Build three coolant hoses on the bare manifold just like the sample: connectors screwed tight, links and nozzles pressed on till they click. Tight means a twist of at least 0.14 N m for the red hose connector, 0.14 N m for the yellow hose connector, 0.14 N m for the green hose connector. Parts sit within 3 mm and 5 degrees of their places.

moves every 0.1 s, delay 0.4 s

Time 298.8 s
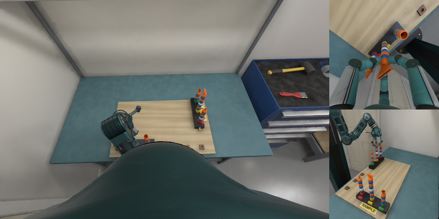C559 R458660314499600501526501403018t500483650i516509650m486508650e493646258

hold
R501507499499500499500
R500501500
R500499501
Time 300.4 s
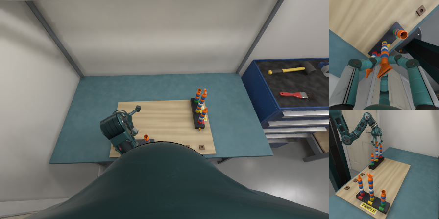C559 R458659313500600500526500403019t500483651i516509651m486508651e493646258

Rt500494500i505503500m494504500
R500498500t500486501i511507501m487508501
R500491500t500482501i515509501m484509501
R500481500500499500500t500484501i514508501m485509501
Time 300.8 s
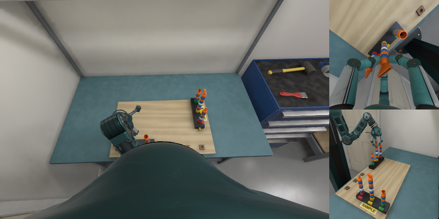C559 R458659313500600500526500403024t500480651i519511651m483510651e493646258

R498472500501497500500
R495468501502495501500
R486469500505493504500t500498500
R476474496507492506500
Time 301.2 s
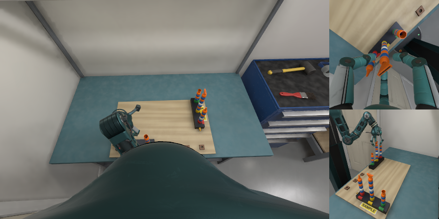C559 R458655313500600500526500404058t500462652i532519652m468518652e491646261

R464483480506488506500
R458494464503485504500
R465508454499484500500
R476519452496485497500
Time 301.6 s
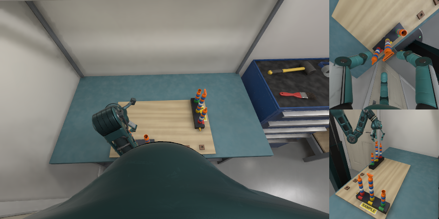C559 R452643313495600507535508407068t500458652i536521652m464521652e484643266

R489523459495488494500
R498521468495491493500
R502515480496494495500
R502509488497497497500
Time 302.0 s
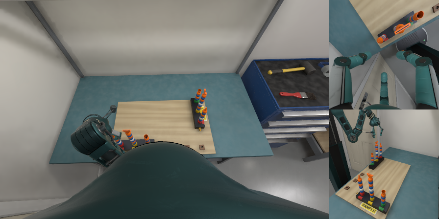C559 R438645296492600506554509416068t500458652i536521652m464521652e483644259

R501504495
hold
hold
R500500500
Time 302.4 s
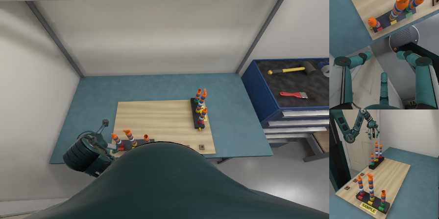C559 R438651286500600501562501421068t500458652i536521652m464521652e485646254

hold
hold
hold
hold
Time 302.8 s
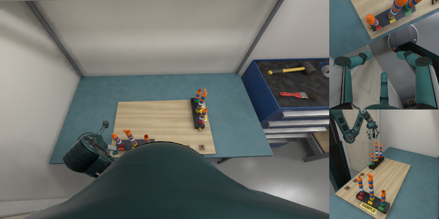C559 R438651286500600500562500421068t500458652i536521652m464521652e486646254

hold
hold
hold
hold
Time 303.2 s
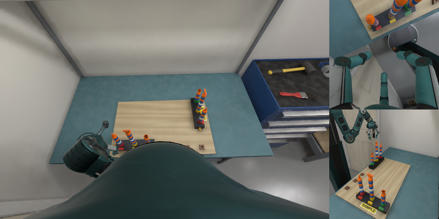C559 R438651286500600500562500421068t500458652i536521652m464521652e486646254

hold
hold
hold
hold
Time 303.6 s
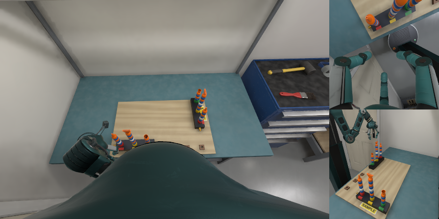C559 R438651286500600500562500421068t500458652i536521652m464521652e486646254

done
